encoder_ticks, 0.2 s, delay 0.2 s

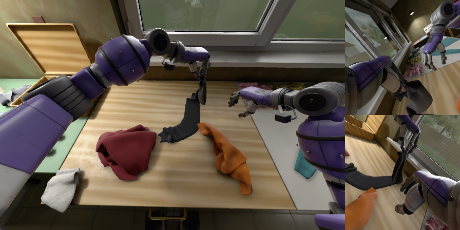R joints 32 43 8 124 58 -77 -6, 471 -263 932, 16 8 -98, 87 46 18, 40, tips 15 19 124, 21 74 126, 4 74 125, -12 75 122. L joints 98 18 -67 79 93 -44 -27, 582 -126 1017, 12 -42 -90, -26 86 -43, 2, tips 15 -32 125, 20 -49 125, 4 -50 126, -13 -47 121. Torso joints 420. Base. Head 0 53. Camera 165 0 1293, 61 0 -79, 0 -100 0
2409,2538,2136,3459,2704,1177,1984,40,15,19,124,21,74,126,4,74,125,-12,75,122,3164,2253,1291,2942,3111,1545,1736,2,15,-32,125,20,-49,125,4,-50,126,-13,-47,121,420,0,0,2048,2048,2647

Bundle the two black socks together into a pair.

2411,2539,2137,3461,2704,1175,1985,40,15,19,124,21,74,126,4,74,126,-12,75,121,3165,2318,1215,3077,3001,1572,1907,0,16,-53,118,20,-38,121,4,-45,123,-13,-48,121,419,0,0,2048,2048,2647
